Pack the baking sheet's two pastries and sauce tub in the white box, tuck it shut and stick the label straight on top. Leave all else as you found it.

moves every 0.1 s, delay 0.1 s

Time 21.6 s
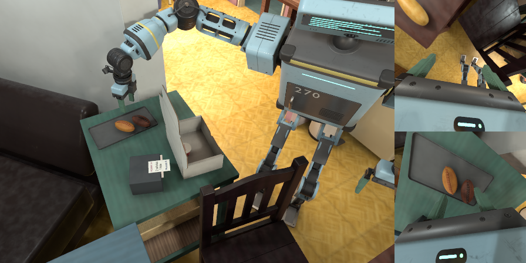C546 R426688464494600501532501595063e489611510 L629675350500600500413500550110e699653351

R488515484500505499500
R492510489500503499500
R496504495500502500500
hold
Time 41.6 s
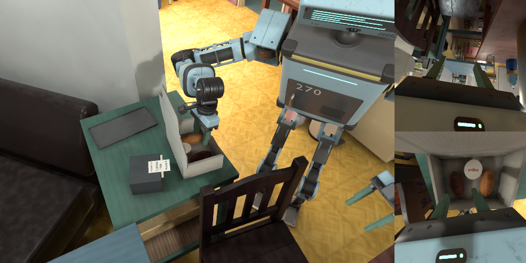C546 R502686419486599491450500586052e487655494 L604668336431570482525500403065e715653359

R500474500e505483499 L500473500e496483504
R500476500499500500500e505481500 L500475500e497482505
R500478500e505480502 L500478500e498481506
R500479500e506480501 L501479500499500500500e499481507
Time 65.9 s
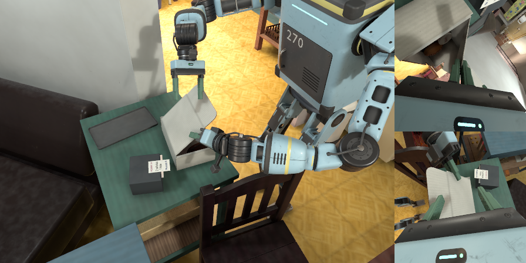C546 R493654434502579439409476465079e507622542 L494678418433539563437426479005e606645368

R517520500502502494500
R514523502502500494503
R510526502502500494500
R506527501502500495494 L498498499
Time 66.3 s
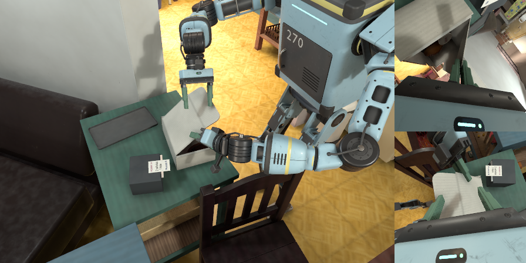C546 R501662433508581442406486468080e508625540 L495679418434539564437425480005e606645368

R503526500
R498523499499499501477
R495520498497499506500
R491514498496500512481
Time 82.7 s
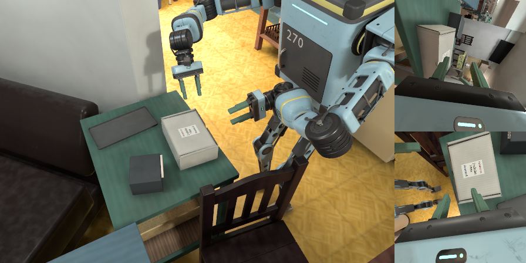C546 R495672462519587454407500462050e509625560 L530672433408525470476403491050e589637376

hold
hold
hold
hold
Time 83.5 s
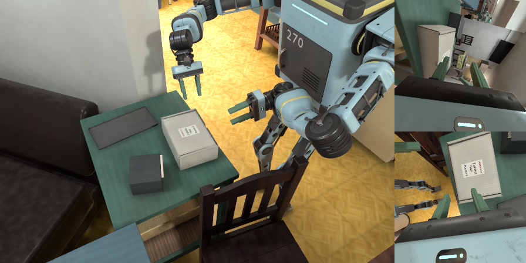C546 R495673462519587454407500462050e509625560 L530672433408525470476403491050e588637376

done
